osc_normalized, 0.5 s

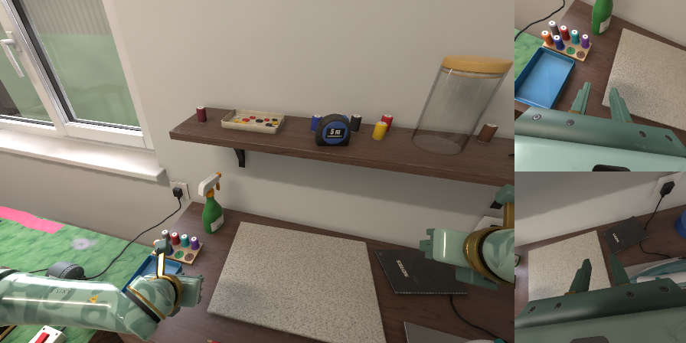R 490 -207 1117, 66 3 -75, 3 -100 -1, 34. L 378 283 946, 66 14 -74, 21 -98 -1, 34. Base. Head 18 34. Camera 125 28 1476, 79 26 -56, 31 -95 0

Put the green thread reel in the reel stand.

[0.000, -0.337, 0.365, -0.001, 0.001, -0.180, 0.38, 0.000, 0.000, 0.000, 0.000, 0.000, 0.000, 0.38, 0.000, 0.000, 0.000, 0.000, 0.000]
